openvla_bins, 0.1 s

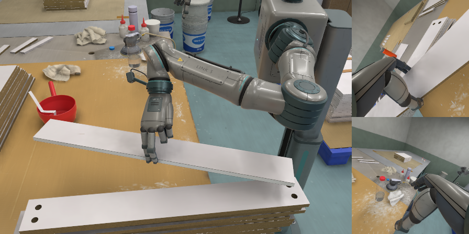R 19 -476 1359, -39 69 61, -29 -72 63, 93, tips 15 -10 122, 21 103 119, 4 105 123, -12 106 119, -28 102 98. L -48 74 787, 14 82 55, 22 -57 79, 78, tips 15 -1 123, 24 -95 122, 7 -94 123, -8 -29 64, -17 -31 56. Camera 766, 1 -80 -60

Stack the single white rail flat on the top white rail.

128 128 128 128 128 128 255 128 128 128 128 128 128 128 128 128 128 128 128 128 128 128 131 138 115 129 119 121 174 128 128 128 128 128 128 128 128 128 128 128 128 128 128 128
